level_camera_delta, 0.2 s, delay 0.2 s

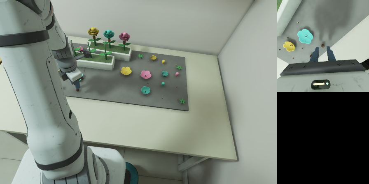R -237 674 459, 0 100 0, 69 0 -72, 26. Base. Camera 738, 7 84 54, 100 -8 0

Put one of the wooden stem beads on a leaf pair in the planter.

R500515500 B500500500
